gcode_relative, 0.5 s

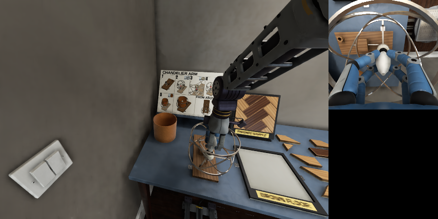R 695 97 195, 0 0 -100, -100 -1 0, 13, tips 19 -14 146, 18 15 146, -18 12 146, -18 -12 146. Base. Camera 296 211 590, 83 20 -53, 23 -97 0

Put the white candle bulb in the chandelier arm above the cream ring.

G91 G1 X0.9 Y-1.7 Z-1.3 A0.3 B-0.1 C-57.9 S0.0
M100 (index) 0.0 1.1 0.5
M100 (ring) 0.0 0.7 0.9
